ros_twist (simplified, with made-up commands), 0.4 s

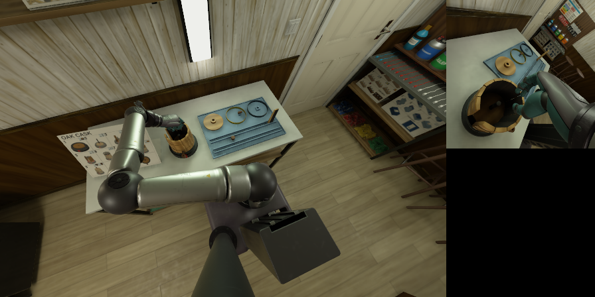R 512 217 236, 1 -3 -100, 23 -97 3, 23, tips 15 27 125, 24 66 126, 7 66 125, -10 40 66, -21 40 59. Base. Camera -1 135 918, 41 -15 -90, -35 -94 0

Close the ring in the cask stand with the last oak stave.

twist: {linear: {x: -0.010, y: -0.233, z: -0.011}, angular: {x: -0.01, y: 0.00, z: 0.50}}
gripper: {position: 0.023}
thumb: {thumb_x: 0.000, thumb_y: 0.000, thumb_z: 0.000}
index: {index_x: 0.000, index_y: 0.000, index_z: 0.000}
middle: {middle_x: 0.000, middle_y: 0.000, middle_z: 0.000}
ring: {ring_x: 0.000, ring_y: 0.000, ring_z: 0.000}
little: {little_x: 0.000, little_y: 0.000, little_z: 0.000}
cmd_vel: {linear: {x: 0.000, y: 0.000}, angular: {z: 0.000}}
